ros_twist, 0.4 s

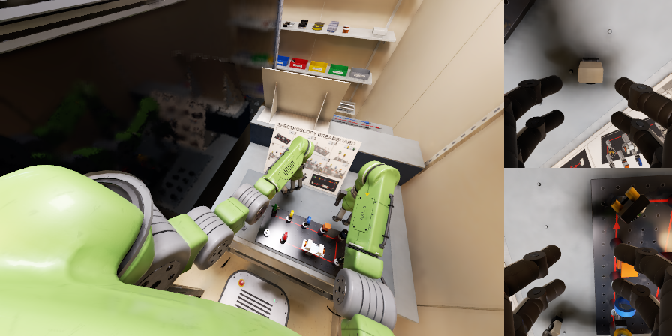R 492 -197 170, 0 0 -100, -100 2 0, 47, tips 19 -32 147, 18 31 147, -18 31 146, -18 -31 147. L 596 29 92, -2 1 -100, 73 68 -1, 47, tips 18 31 146, 18 -31 147, -18 -31 146, -18 31 146. Base. Camera 105 28 819, 56 24 -80, 39 -92 0

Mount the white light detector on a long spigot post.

right_twist: {linear: {x: -0.001, y: 0.000, z: 0.001}, angular: {x: 0.00, y: 0.00, z: 0.00}}
right_gripper: {position: 0.047}
right_thumb: {thumb_x: 0.000, thumb_y: 0.000, thumb_z: 0.000}
right_index: {index_x: 0.000, index_y: 0.000, index_z: 0.000}
right_middle: {middle_x: 0.000, middle_y: 0.000, middle_z: 0.000}
right_ring: {ring_x: 0.000, ring_y: 0.000, ring_z: 0.000}
left_twist: {linear: {x: 0.004, y: 0.001, z: -0.017}, angular: {x: -0.01, y: 0.00, z: 0.01}}
left_gripper: {position: 0.047}
left_thumb: {thumb_x: 0.000, thumb_y: 0.000, thumb_z: 0.000}
left_index: {index_x: 0.000, index_y: 0.000, index_z: 0.000}
left_middle: {middle_x: 0.000, middle_y: 0.000, middle_z: 0.000}
left_ring: {ring_x: 0.000, ring_y: 0.000, ring_z: 0.000}
cmd_vel: {linear: {x: 0.000, y: 0.000}, angular: {z: 0.000}}
